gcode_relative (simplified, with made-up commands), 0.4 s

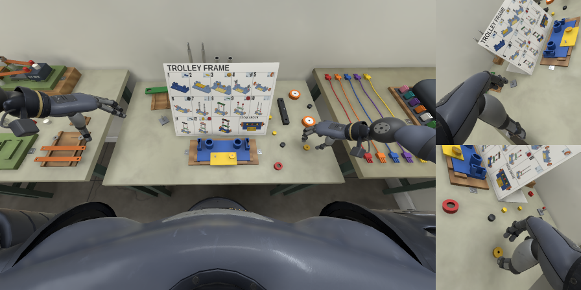R 405 -393 60, 0 0 -100, 71 70 0, 41, tips 15 19 125, 24 75 126, 7 75 126, -10 40 66, -22 39 59. L 380 349 223, 0 0 -100, -77 64 0, 96, tips 15 12 123, 21 -106 124, 4 -106 125, -13 -107 122, -28 -104 102. Base. Head 0 63. Camera 114 -1 613, 45 0 -89, 0 -100 0

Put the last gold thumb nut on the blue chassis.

T1 G91 G1 X2.1 Y-4.1 Z-7.1 A0.1 B0.0 C0.3 S41.3
